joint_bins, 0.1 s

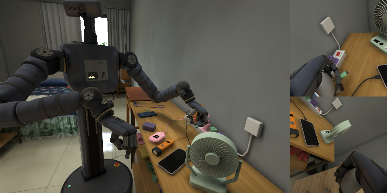R joints 55 35 -64 110 33 -65 21, 571 -71 126, 30 -10 -95, 72 68 15, 0, tips 21 44 80, 17 48 124, 7 44 74, -10 40 66, -23 39 60. L joints 15 36 -3 109 23 -84 43, 548 362 91, 8 -16 -98, -89 -46 0, 0, tips 18 -38 106, 19 -52 108, 7 -45 63, -10 -43 56, -22 -42 51. Torso joints 679. Base. Camera 922 -268 442, -77 58 -28, 60 80 3

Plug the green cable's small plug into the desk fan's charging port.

125 115 125 114 110 131 137 0 128 128 128 128 128 128 128 128 128 128 128 128 128 128 128 139 122 120 113 125 133 126 0 128 128 128 128 128 128 128 128 128 128 128 128 128 128 128 128 128 128 128
